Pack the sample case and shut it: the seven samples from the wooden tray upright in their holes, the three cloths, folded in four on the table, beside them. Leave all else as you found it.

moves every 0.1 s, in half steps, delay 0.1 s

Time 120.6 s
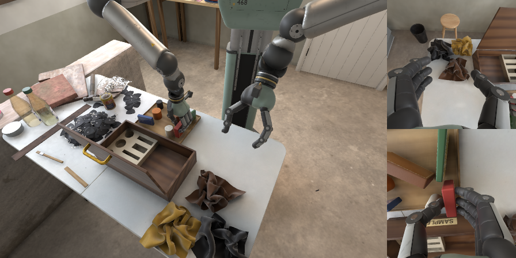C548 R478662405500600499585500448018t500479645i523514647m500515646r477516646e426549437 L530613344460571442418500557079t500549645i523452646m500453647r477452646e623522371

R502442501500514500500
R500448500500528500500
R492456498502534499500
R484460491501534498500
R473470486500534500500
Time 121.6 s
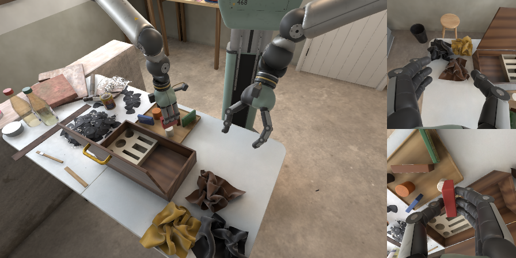C548 R467644399501600500547499412018t500479645i523514647m500515646r477516646e421540446 L530613344460571442418500557079t500549645i523452646m500453647r477452646e623522371

R460496482499534502500
R462496482500534500500
R462498480500534500500
R460498480500534500500
R460498480500532500500
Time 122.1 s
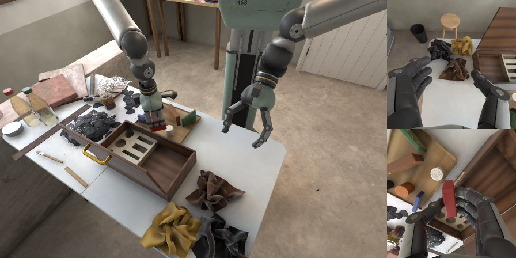C548 R456644393500600500517500401018t500479645i523514647m500515646r477516646e420540449 L530613344460571442418500557079t500549645i523452646m500453647r477452646e623522371

R460498480500534500500
R462498480498534501500
R462498480498534501500e502494494
R460500480500534500500e503496489
R462500480500534500500
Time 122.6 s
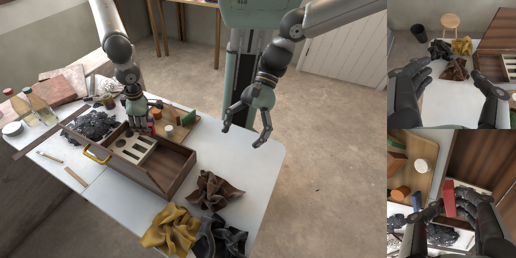C548 R445644387500600499484499401018t500479645i523514647m500515646r477516646e420540449 L530613344460571442418500557079t500549645i523452646m500453647r477452646e623521371

R463504483500534500500
R462508480500534500500
R473520486500534500500
R484532491499530502500
R492542498499520502500
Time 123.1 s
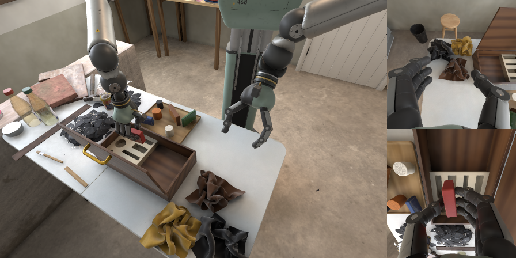C548 R435648381500600500454500411018t500479645i523514647m500515646r477516646e421542447 L530613344460571442418500557079t500549645i523452646m500453647r477452646e623522371

R500544500
R503538503
R503528503
R501514502
hold
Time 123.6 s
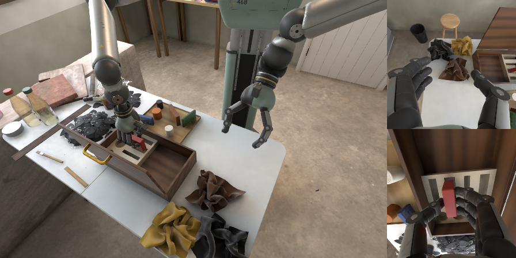C548 R434658381500600500449500414018t500479645i523514647m500515646r477516646e422548444 L530613344460571442418500557079t500549645i523452646m500453647r477452646e623522371

hold
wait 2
R504498499
R505498497500502500500
hold
R504500501501502502500
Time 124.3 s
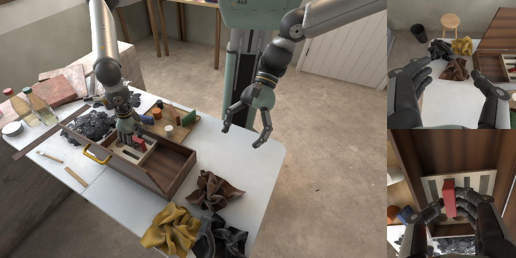C548 R435659381500600500448500414018t500479645i523514647m500515646r477516646e423548444 L530613344460571442418500557079t500549645i523452646m500453647r477452646e623522371

R504504501
R502506501500500500500
R501506502
R501506502
R501508502e505498489
